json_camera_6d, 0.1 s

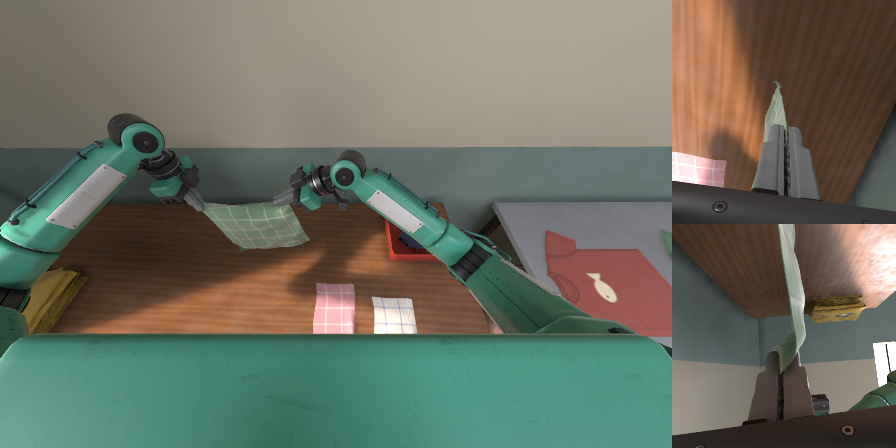R -148 -61 593, -84 28 46, 1 86 -51, 2. L -367 -51 611, 10 58 81, 0 -81 58, 2. Base. Head 0 54. Camera 1538, 0 -58 -81
{"right": {"position": [-0.148, -0.061, 0.593], "rotation": [0.535, 0.428, 0.729, 0.006, 0.860, -0.510], "gripper": 0.002}, "left": {"position": [-0.367, -0.051, 0.611], "rotation": [-0.995, 0.056, 0.086, 0.005, -0.813, 0.582], "gripper": 0.002}, "base": [0.000, 0.000, 0.000], "head": [0.001, 0.948]}

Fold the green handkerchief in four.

{"right": {"position": [-0.147, -0.062, 0.592], "rotation": [0.539, 0.428, 0.725, 0.004, 0.860, -0.510], "gripper": 0.000}, "left": {"position": [-0.367, -0.050, 0.612], "rotation": [-0.995, 0.056, 0.085, 0.004, -0.815, 0.580], "gripper": 0.003}, "base": [0.000, 0.000, 0.000], "head": [0.000, 0.949]}
